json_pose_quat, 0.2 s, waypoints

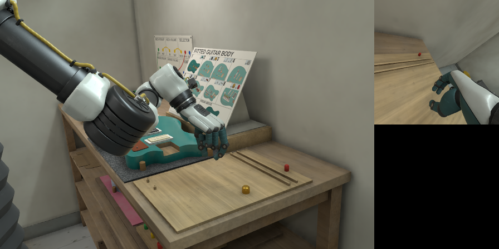R 303 -579 930, 0 0 -100, -43 -90 0, 21, tips 15 29 124, 23 65 125, 6 65 125, -10 41 66, -21 39 59. Base. Camera -529 -570 1272, 95 6 -30, 4 -100 -7
{"arm": {"position": [0.303, -0.579, 0.930], "rotation": [0.000, 0.975, -0.220, 0.002], "gripper": 0.021, "thumb": [0.015, 0.029, 0.124], "index": [0.023, 0.065, 0.125], "middle": [0.006, 0.065, 0.125], "ring": [-0.010, 0.041, 0.066], "little": [-0.021, 0.039, 0.059]}, "base": [0.000, 0.000, 0.000]}

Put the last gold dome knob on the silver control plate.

{"arm": {"position": [0.265, -0.619, 0.921], "rotation": [0.000, 0.959, -0.283, 0.002], "thumb": [0.015, 0.029, 0.125], "middle": [0.007, 0.065, 0.126]}}
